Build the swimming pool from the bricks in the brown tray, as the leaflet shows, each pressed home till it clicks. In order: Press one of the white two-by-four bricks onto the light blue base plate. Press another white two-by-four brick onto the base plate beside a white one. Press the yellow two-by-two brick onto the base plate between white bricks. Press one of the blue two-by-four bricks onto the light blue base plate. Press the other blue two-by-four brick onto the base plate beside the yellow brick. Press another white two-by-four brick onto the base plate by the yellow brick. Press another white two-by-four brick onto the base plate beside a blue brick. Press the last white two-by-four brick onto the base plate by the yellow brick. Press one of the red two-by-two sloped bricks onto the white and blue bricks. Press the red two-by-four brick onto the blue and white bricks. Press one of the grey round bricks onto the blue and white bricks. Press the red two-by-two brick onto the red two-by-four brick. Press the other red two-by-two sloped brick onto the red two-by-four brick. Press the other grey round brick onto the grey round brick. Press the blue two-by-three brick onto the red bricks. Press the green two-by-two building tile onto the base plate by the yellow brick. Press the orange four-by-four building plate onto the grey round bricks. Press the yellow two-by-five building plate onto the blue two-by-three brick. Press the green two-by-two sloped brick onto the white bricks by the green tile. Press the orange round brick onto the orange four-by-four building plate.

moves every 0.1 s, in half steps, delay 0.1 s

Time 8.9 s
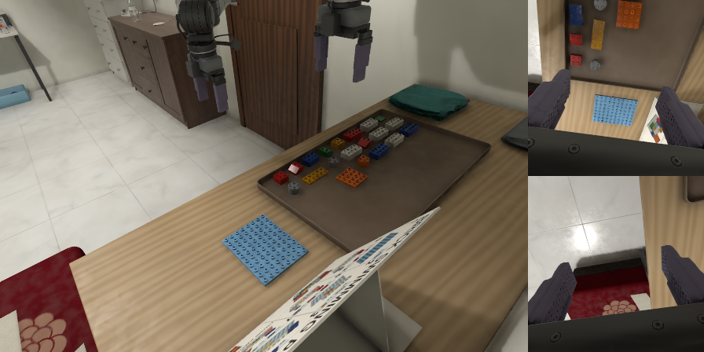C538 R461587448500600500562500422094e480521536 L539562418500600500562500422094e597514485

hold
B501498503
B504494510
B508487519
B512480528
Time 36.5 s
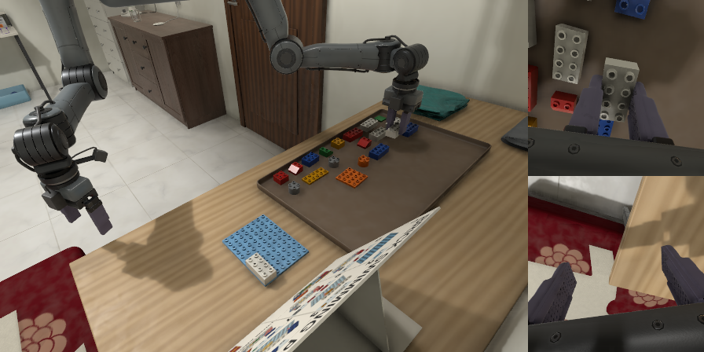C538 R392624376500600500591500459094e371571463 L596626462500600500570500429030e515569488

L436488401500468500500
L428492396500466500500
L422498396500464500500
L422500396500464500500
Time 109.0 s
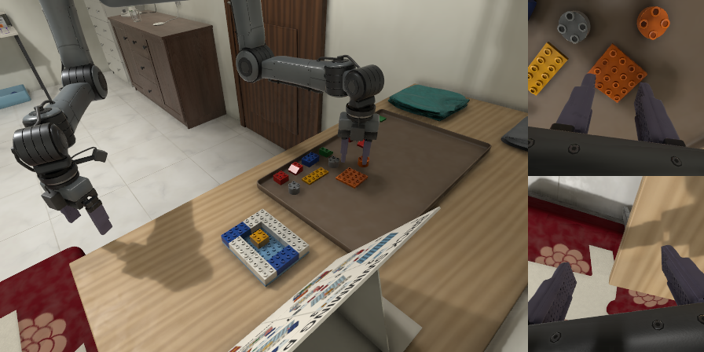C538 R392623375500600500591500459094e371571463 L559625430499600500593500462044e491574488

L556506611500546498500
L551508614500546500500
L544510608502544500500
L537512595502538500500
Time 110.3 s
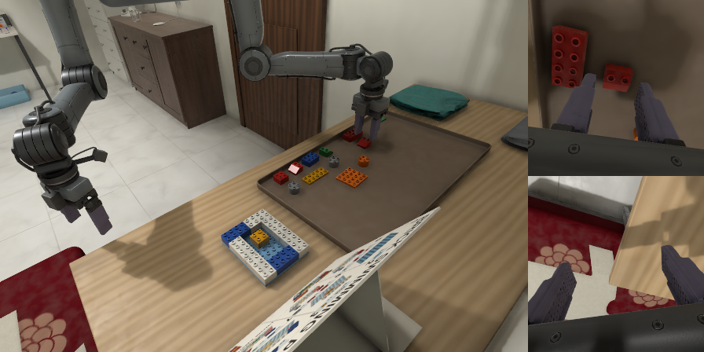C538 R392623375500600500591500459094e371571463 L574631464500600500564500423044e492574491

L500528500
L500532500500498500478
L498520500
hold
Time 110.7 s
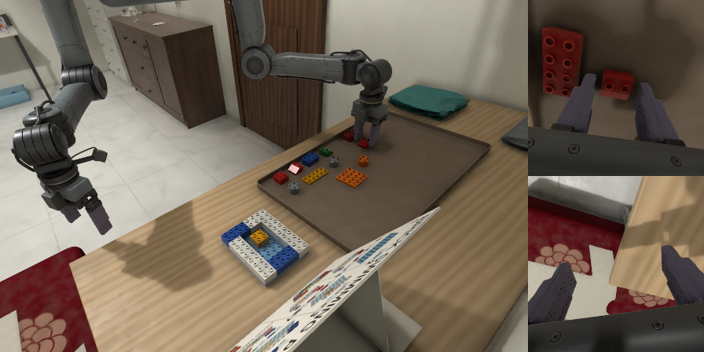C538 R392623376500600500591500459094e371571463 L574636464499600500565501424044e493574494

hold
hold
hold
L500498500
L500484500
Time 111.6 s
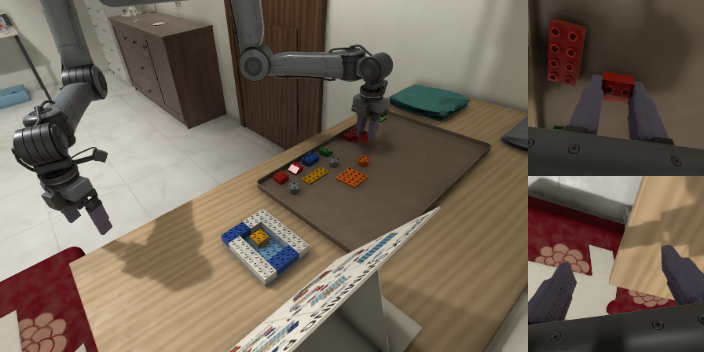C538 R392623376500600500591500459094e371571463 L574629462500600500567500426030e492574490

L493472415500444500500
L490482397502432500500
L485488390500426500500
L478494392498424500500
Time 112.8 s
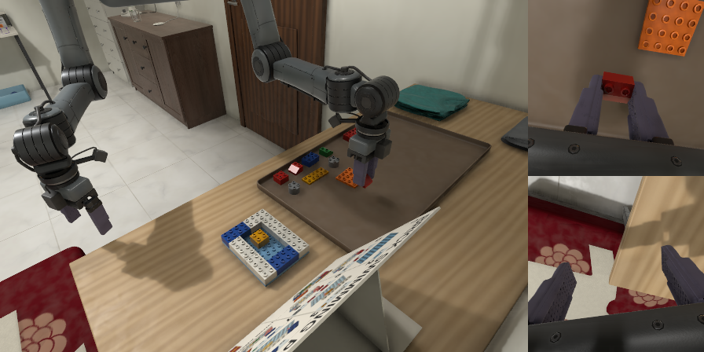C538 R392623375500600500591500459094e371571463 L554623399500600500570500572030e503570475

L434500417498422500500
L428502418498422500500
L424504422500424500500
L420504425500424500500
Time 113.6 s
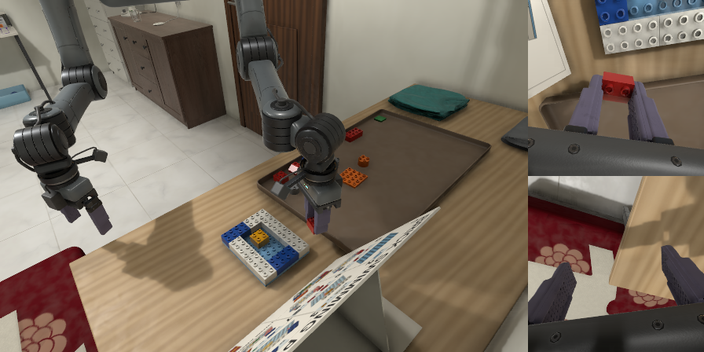C538 R392623375500600500591500459094e371571463 L519625365500600500459500591030e494559447

L445514466500458500500
L469514484500478500500
L490510493500492500500
L498506500
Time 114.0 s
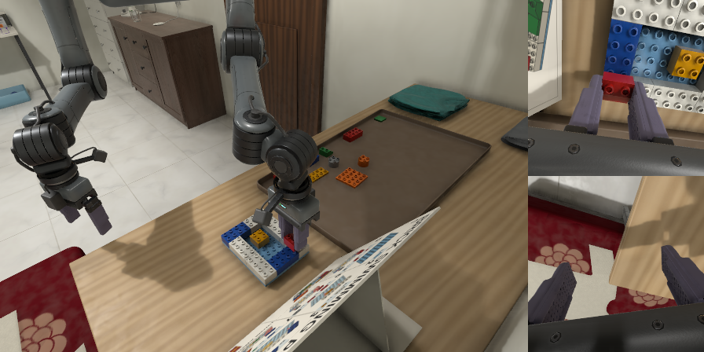C538 R392623375500600500591500459094e371571463 L508628359500600500436500577030e486551438

L500502500
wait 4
L502500500
hold
L502500500
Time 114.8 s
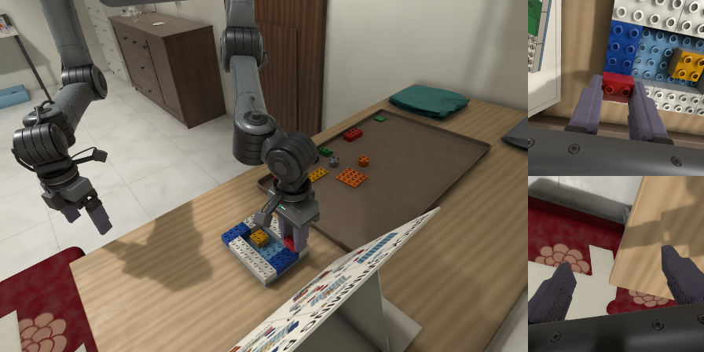C538 R392623375500600500591500459094e371571463 L509629359500600500436500577030e485551438

hold
hold
L498506500
L496512500
L496512500
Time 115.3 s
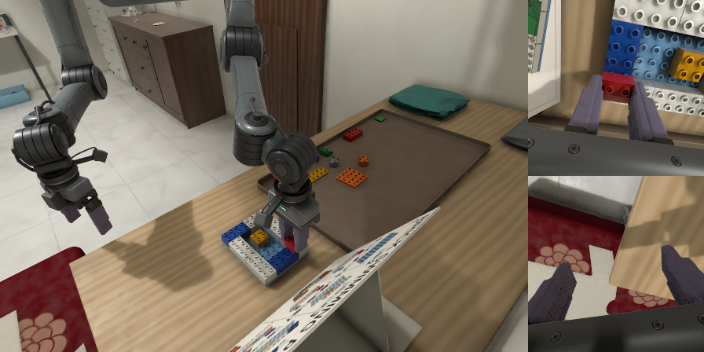C538 R392623375500600500591500459094e371571463 L509629359500600500436500577030e486551438

hold
L500502500
hold
L500502500
L502504500
L502506502
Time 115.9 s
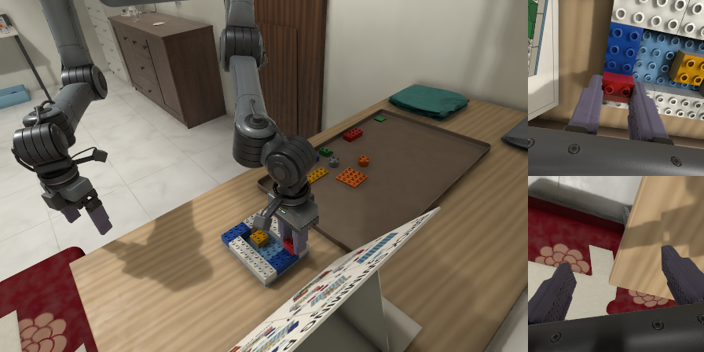C538 R392623375500600500591500459094e371571463 L508631359500600500436500577030e485551437

L500506504
L500510504
L500516506
L499518508
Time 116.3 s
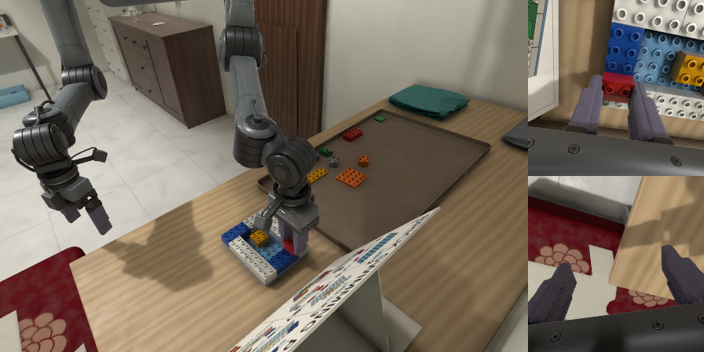C538 R392623375500600500591500459094e371571463 L508631359500600500436500577030e485551437

L499518510
hold
hold
hold
L500508506
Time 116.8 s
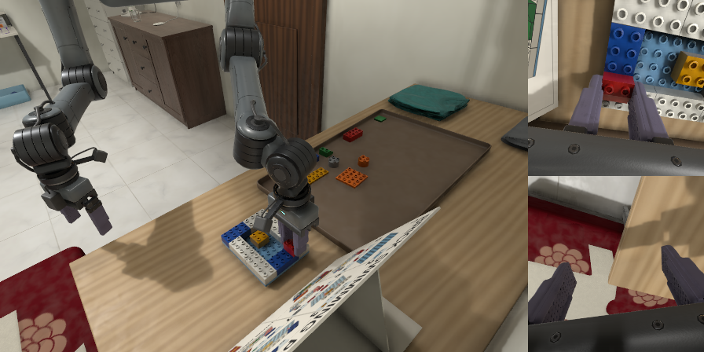C538 R392623375500600500591500459094e371571463 L508632359500600500436500577030e485551437

L500502502500500500511
L500500500
hold
hold
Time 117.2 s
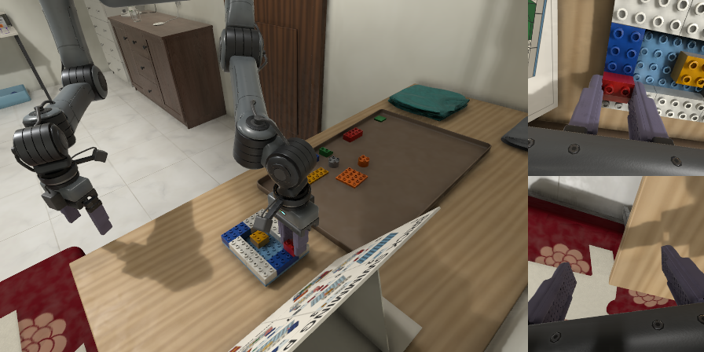C538 R392623375500600500591500459094e371572463 L508632359500600500436500577032e485551437

hold
hold
L500496500
L500474500
L502454500
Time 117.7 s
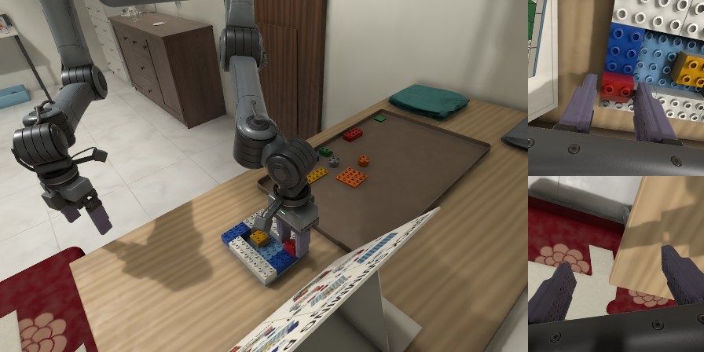C538 R392623375500600500591500459094e371571463 L508631359500600500436500577041e485551437

L510458505502506500500
L523470512502514500507
L552482530500534500500
L580492548500554500500
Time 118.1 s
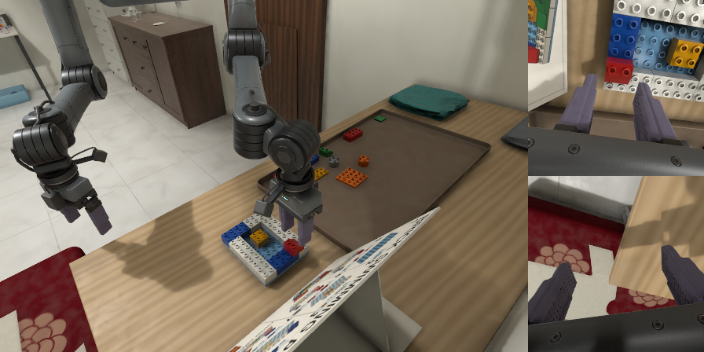C538 R392623375500600500591500459094e371571463 L511623360500600500440500580041e488553439

L597498564500566500500
L601500570500572500500
L595500574500574500500
L586500575500574500500
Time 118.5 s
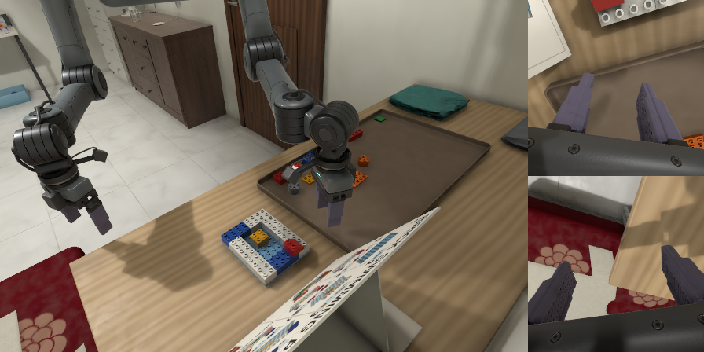C538 R392623376500600500591500459094e371571463 L531621372500600500484500599048e499561453

L580502580502574500500
L576502584502574500500
L570502586500574500500
L561502589500574500500
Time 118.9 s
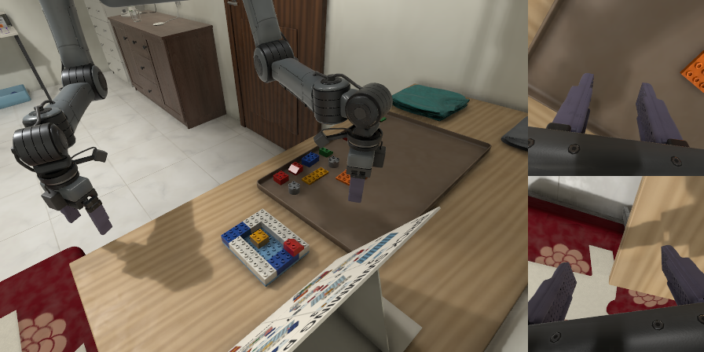C538 R392623375500600500591500459094e371571463 L550621390500600500541500591048e505567467

L553504592500574500500
L549504596500574500500
L540506599500574500500
L534506601500574500500
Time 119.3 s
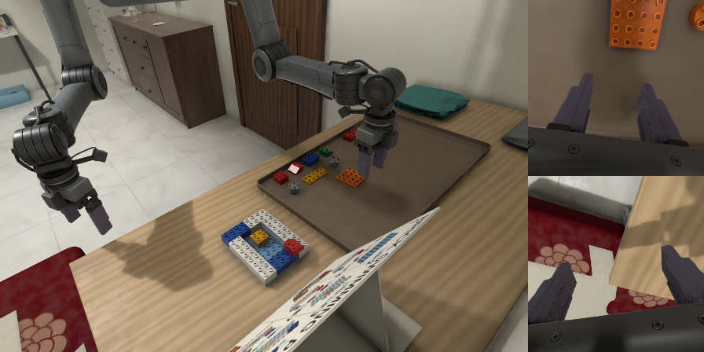C538 R392623375500600500591500459094e371571463 L563622410500600500584500554048e503571479

L528508605502574500500
L522508608502574500500
L513508611500574500500
L509510615500574500500
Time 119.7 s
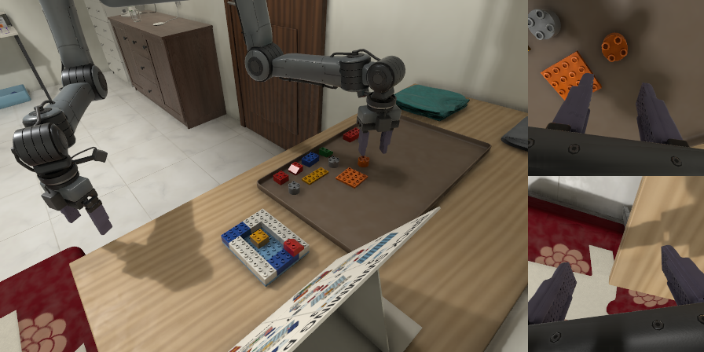C538 R392623375500600500591500459094e371571463 L570623434500600500600500500048e497573487

L503512619500574500500
L497514620500574500500
L489516615502568498500
L486516601502560498500
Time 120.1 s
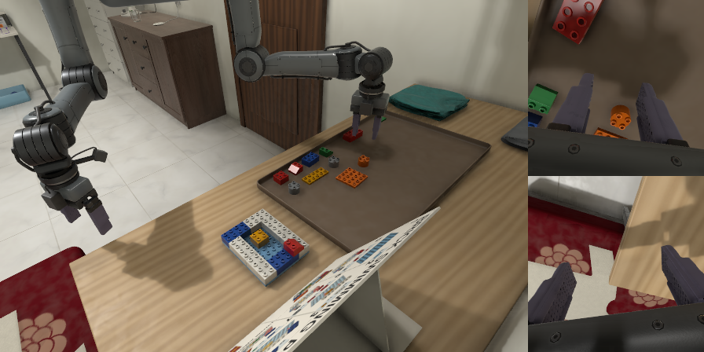C538 R392623375500600500591500459094e371571463 L571626460499600499584500445048e487574490

L491518569500542500500
L495518536500522500500
L499510512
hold
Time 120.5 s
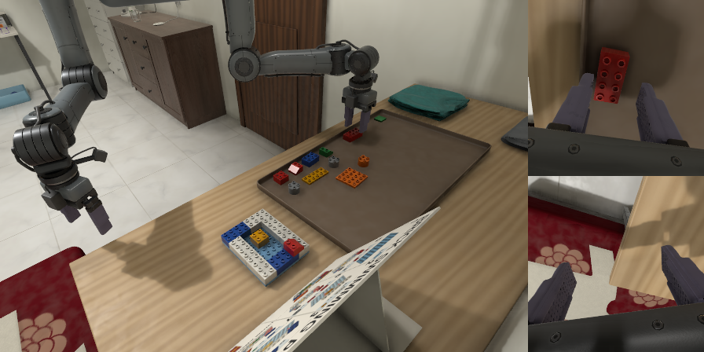C538 R392623376500600500591500459094e371571463 L569630477500600499561499421048e483574491

L500500500
hold
L500502500
L498506498
L498512496
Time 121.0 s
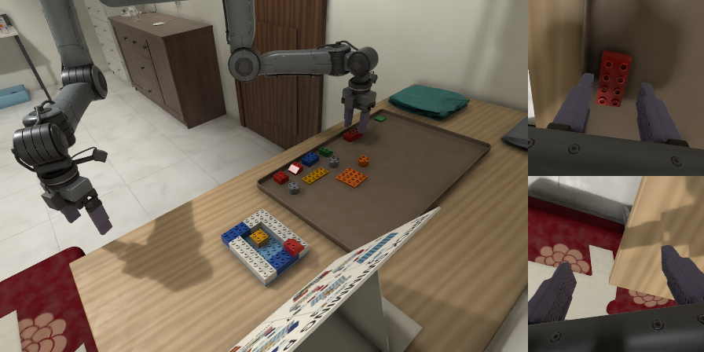C538 R392623375500600500591500459094e371571463 L569631477500600500561500421048e483574492

L498520498
L500520500500500500490
L500512500
hold
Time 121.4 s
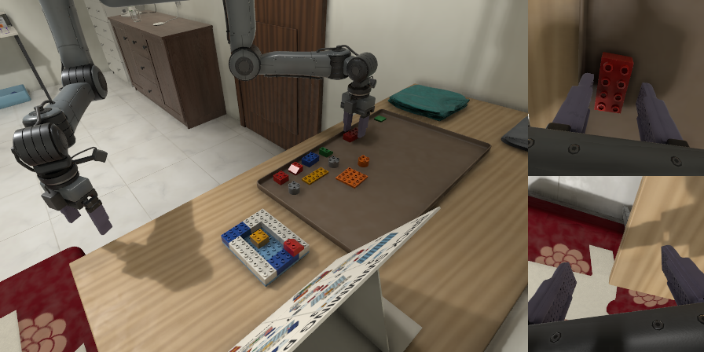C538 R392623376500600500591500459094e371571463 L569634477500600500561500421048e483574494

L502500500
hold
L500506500
L500510498
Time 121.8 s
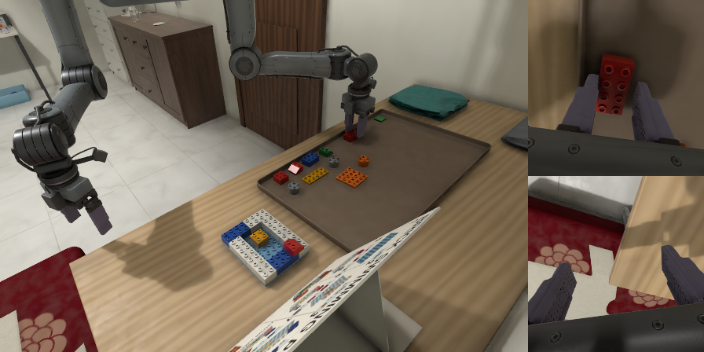C538 R392623375500600500591500459094e371571463 L569635477500600500561500421038e483574495

L500510500
L500508500500500500484
hold
L500502500
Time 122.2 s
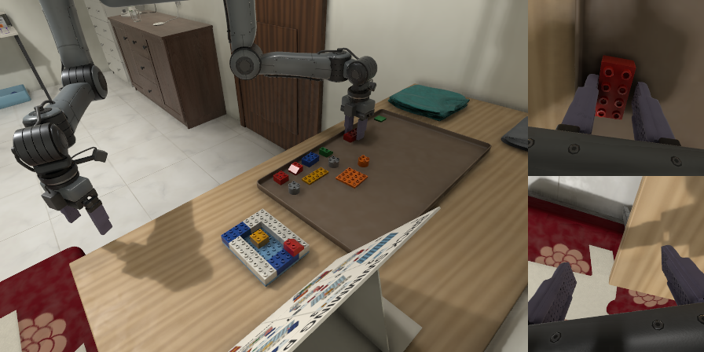C538 R392623375500600500591500459094e371571463 L569637477500600500561500421038e484574496

hold
hold
hold
L500496498
L499480490
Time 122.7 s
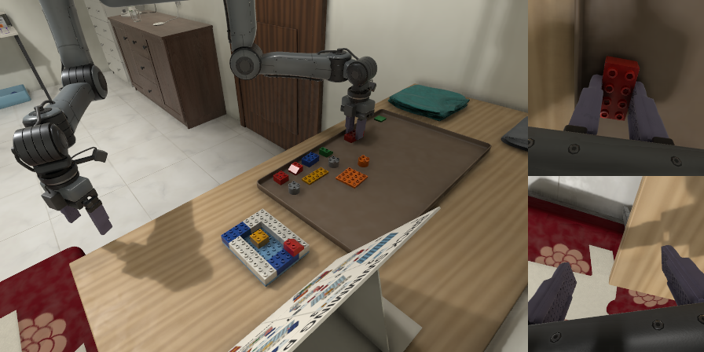C538 R392623375500600500591500459094e371571463 L569637477500600500561500421030e484574496

L496460474
L489448439
L481446404
L473452384
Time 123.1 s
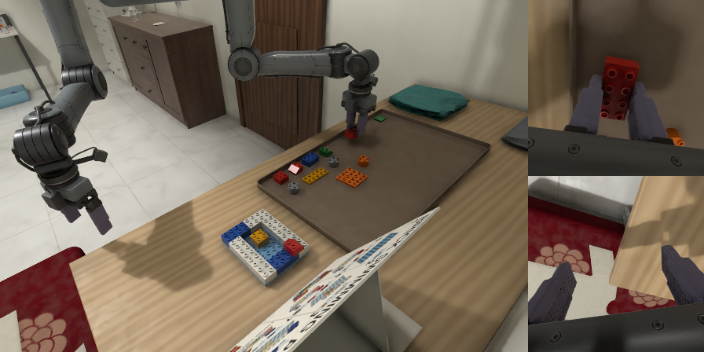C538 R392624376500600500591500459094e371571463 L567629470500600500561500421030e483574492

L470462377
L466472375500498502500
L462478375
L457484378
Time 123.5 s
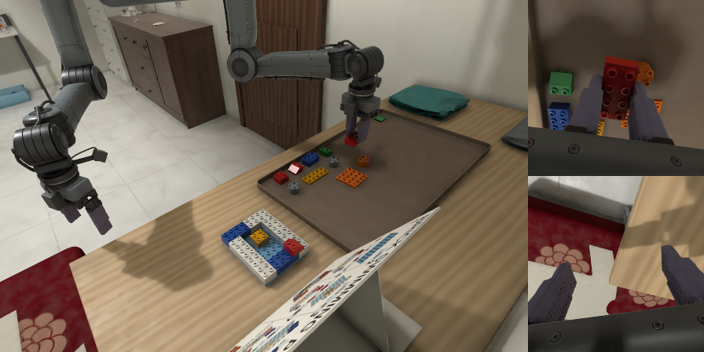C538 R392624376500600500591500459094e371571463 L560620443500600501562501421030e485574487

L453492380
L447496383498498500500
L445498385
L441500387
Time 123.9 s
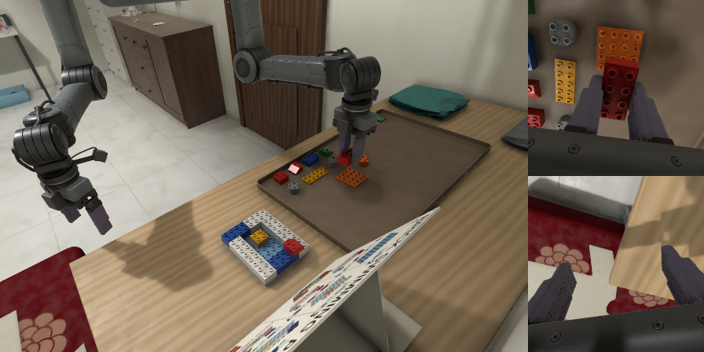C538 R392623375500600500591500459094e371571463 L549618416500600501562500422030e490573481

L437500387
L434500391
L430502392
L426502396498498500500
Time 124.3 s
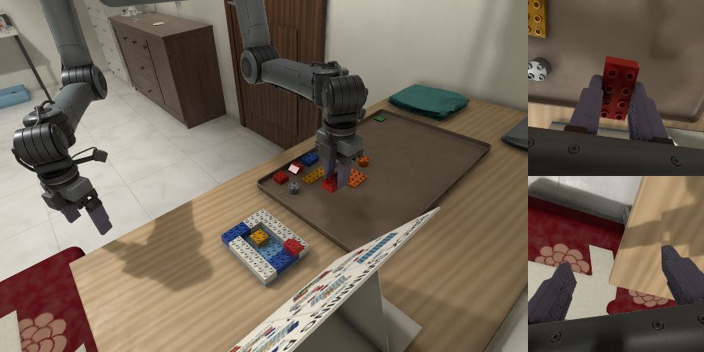C538 R392623375500600500591500459094e371571463 L535618391500600501563500422030e496570471

L420504397
L416506399
L415506401500500502500
L417508411
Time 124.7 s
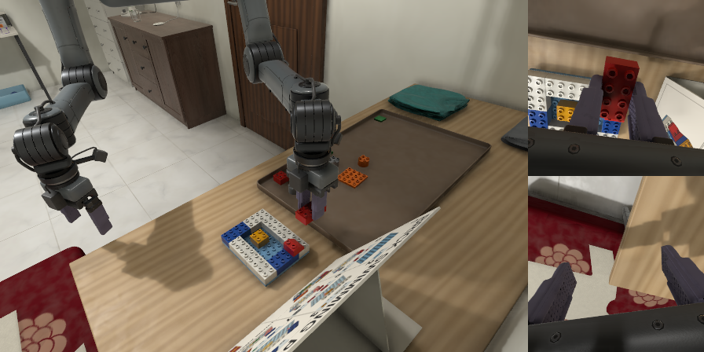C538 R392623376500600500591500459094e371571463 L517619369501600500563500423030e497564456

L424510422
L448514450498498500500
L472516474
L489516491
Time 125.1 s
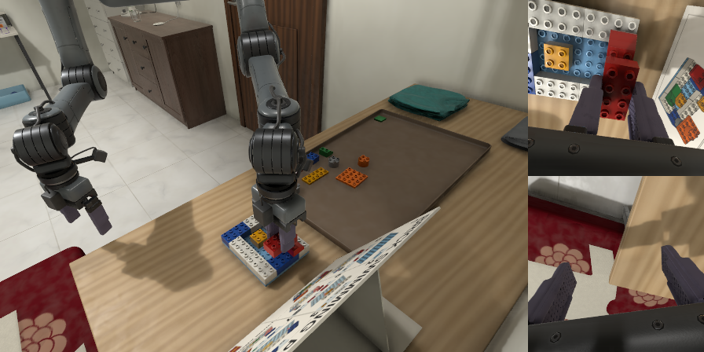C538 R392623375500600500591500459094e371571463 L501621352500600500564500423030e495554441

L496510498
L500506500
hold
hold
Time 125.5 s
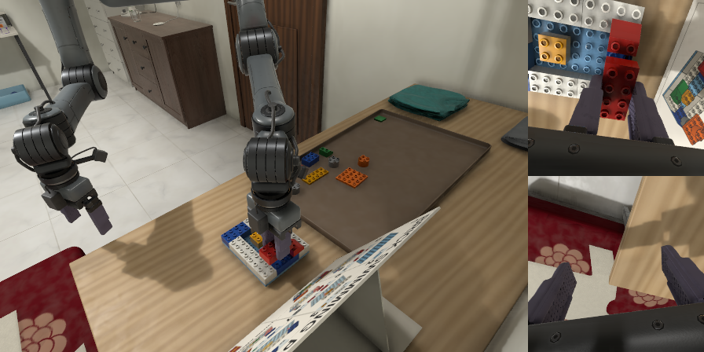C538 R392623375500600500591500459094e371571463 L499624351500600500564500423030e495552440

hold
L500510500
L498520500
L500526502
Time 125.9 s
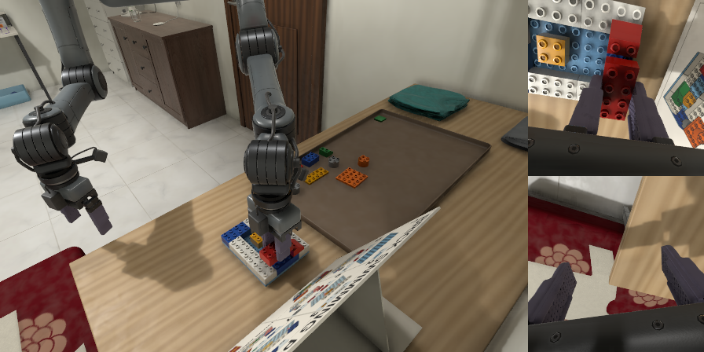C538 R392623375500600500591500459094e371571463 L499626351500600500564500423030e495552439

L500528500
L500520500
L500508500
L500504500
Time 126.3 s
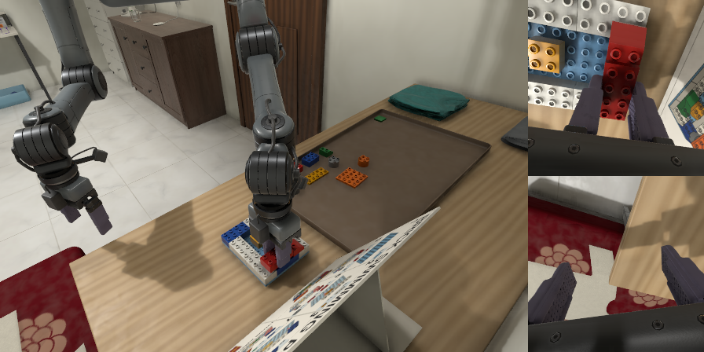C538 R392623375500600500591500459094e371571463 L499630351500600500564500423030e495551438

hold
L500502500
hold
L500504502
L500506504
L500514506
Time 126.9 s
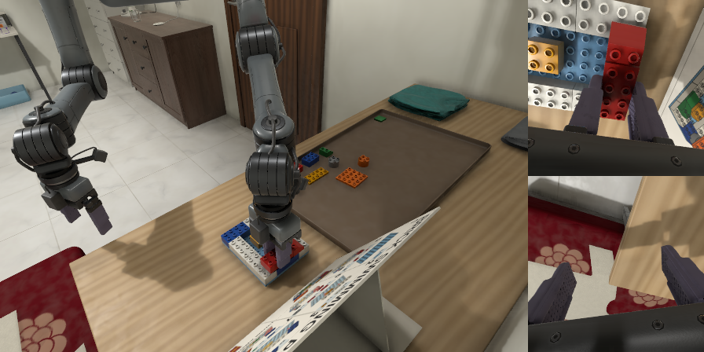C538 R392623375500600500591500459094e371571463 L499631351500600500564500423030e495551438

L499522510
L499528512
L499530514
L499528514
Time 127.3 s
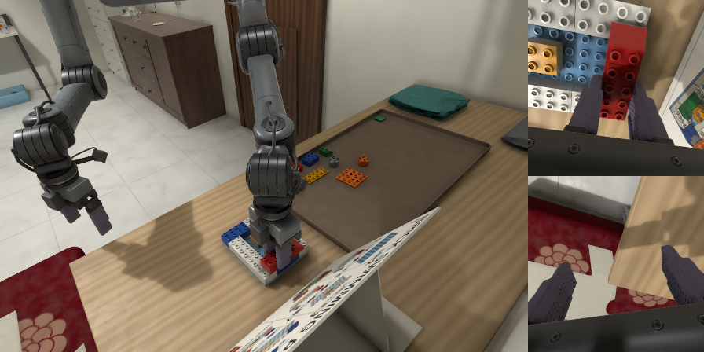C538 R392623375500600500591500459094e371571463 L499632351500600500564500423030e495551438

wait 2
L499514508
L500502502502500500511
L500500500
hold
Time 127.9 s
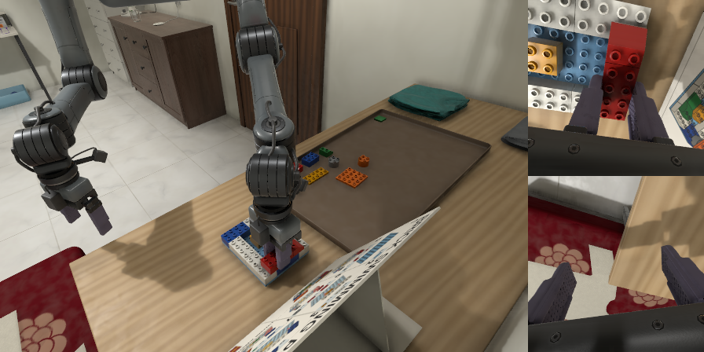C538 R392624375500600500591500459094e371572463 L499632351500600500564500423030e495551438

hold
L500496500
L500480500
L500466500
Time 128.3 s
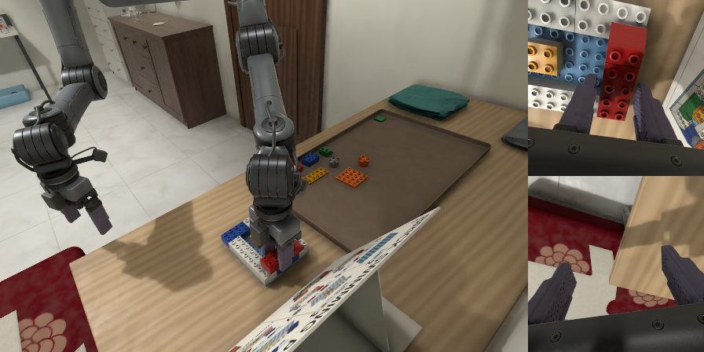C538 R392623375500600500591500459094e371571463 L499632351500600500564500423041e495550437

L500462502
L502468506500500500503
L506474527500498500500
L512480555
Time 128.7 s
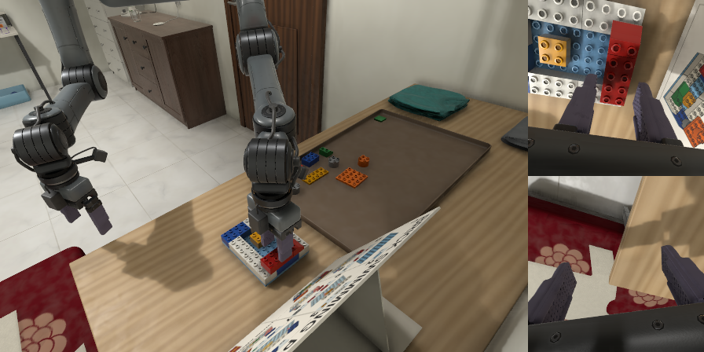C538 R392623375500600500591500459094e371571463 L499624352500600500564500423041e495553440

L517488590500496500500
L523496612500496500500
L527506622500496500500
L526512624502494500500
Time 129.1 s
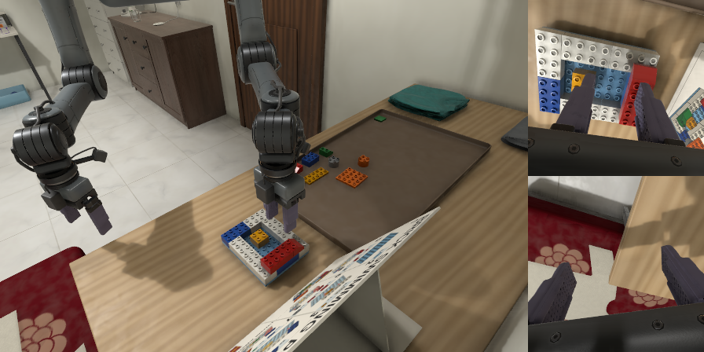C538 R392623376500600500591500459094e371571463 L504620373500600499566500425044e491568465

L524520624502494500500
L525528622
L523532614502496500500
L520532598
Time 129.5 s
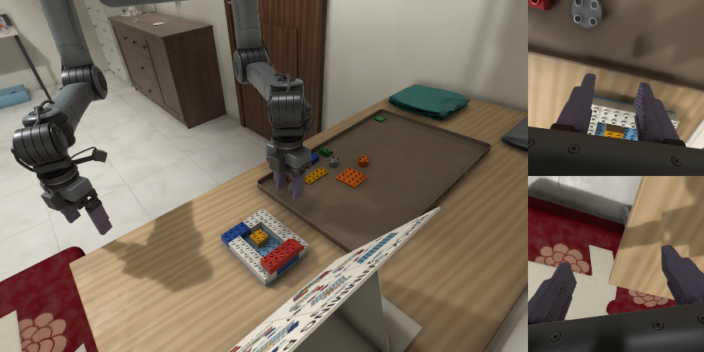C538 R392623375500600500591500459094e371571463 L510624397500600500569500427044e487573483

L515524565500498500500
L507516535500498500500
L501508510
L500504502
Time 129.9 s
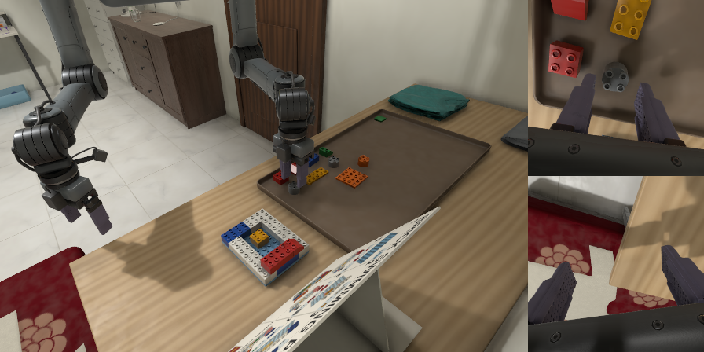C538 R392624376500600500591500459094e371571463 L513630412500600500570500429044e484574497

hold
hold
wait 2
L500500498
hold
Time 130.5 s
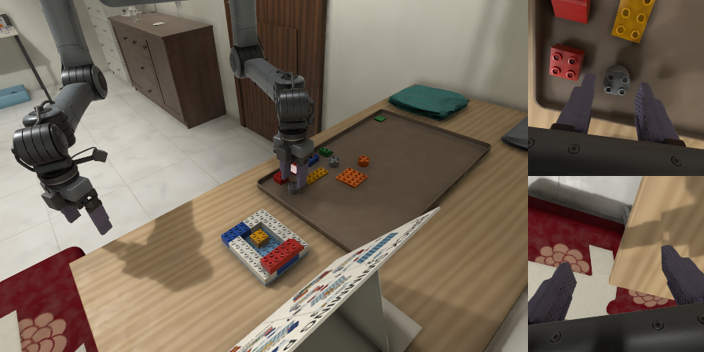C538 R392623375500600500591500459094e371571463 L513630413500600500570500429044e484574497

hold
hold
L498510500
L498520498500502500500
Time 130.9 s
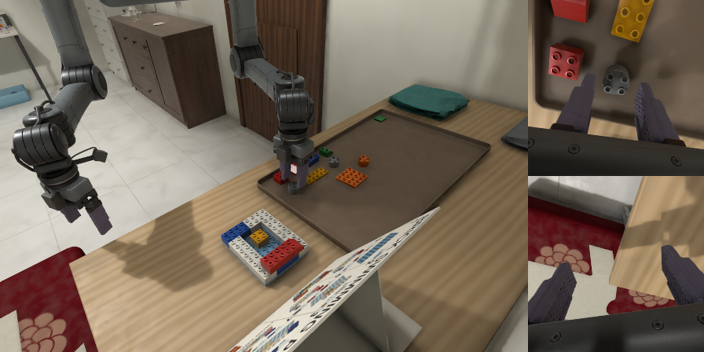C538 R392623375500600500591500459094e371571463 L513631412500600500570500429044e484574497

L500528500
L500530500500502500478
L500520500500500500500
hold
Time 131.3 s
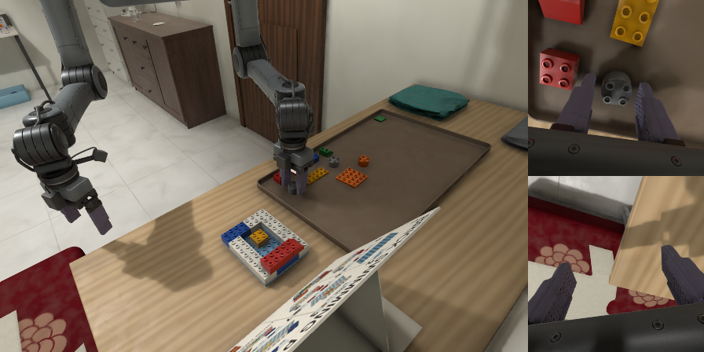C538 R392623375500600500591500459094e371571463 L513637412500600500569500428044e486574497

L500500500
hold
hold
hold
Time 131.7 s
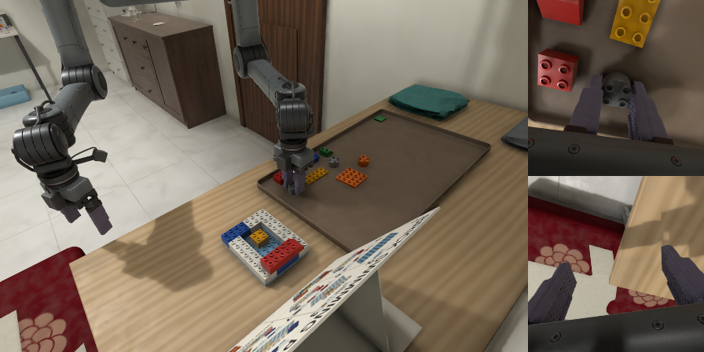C538 R392623375500600500591500459094e371571463 L513637412500600500570500428030e487574497

hold
L500498500
L500484498500500500490
L501466490
L499454464500502500500
L495452431
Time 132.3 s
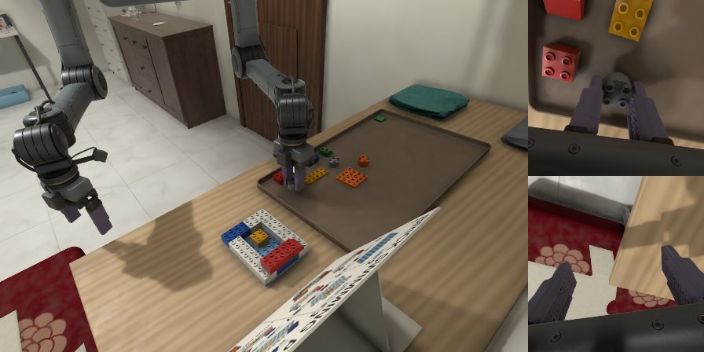C538 R392624376500600500591500459094e371571463 L513632411500600500570500428030e485574496

L486460401500502500500
L473470386500504500500
L452480390500504500500
L433490404500504500500
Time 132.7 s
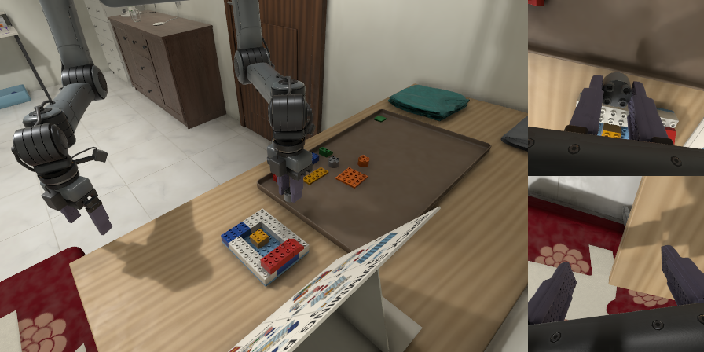C538 R392623375500600500591500459094e371571463 L508624388500600500568500426030e489572478

L414496423498504500500
L400500440498504500500
L391504459500504502500
L392506473500504502500
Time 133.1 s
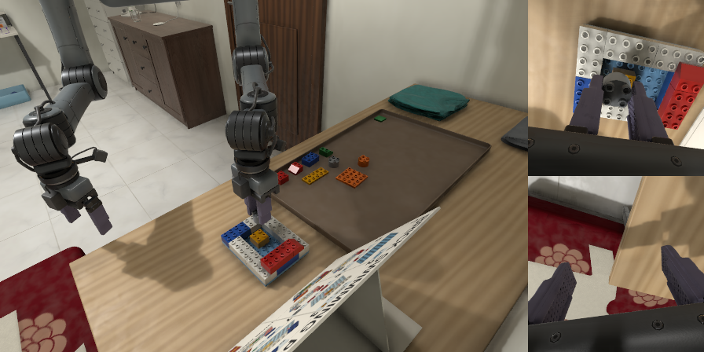C538 R392623375500600500591500459094e371571463 L488623373500600500565500424030e489568464

L421504488
L458504497
L484502501
L496500500
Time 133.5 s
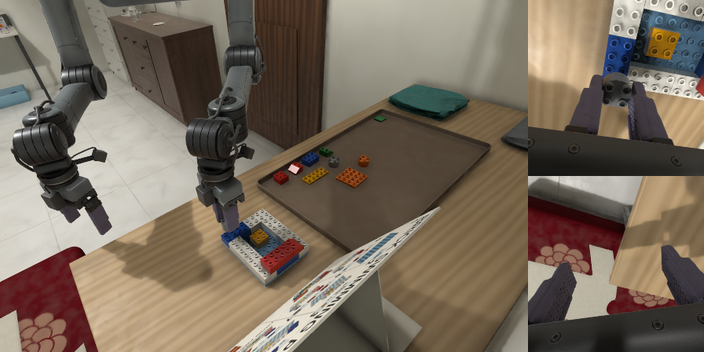C538 R392623375500600500591500459094e371571463 L473624371500600500564500423030e484566460

hold
hold
L500510500
L500520502
L502526502
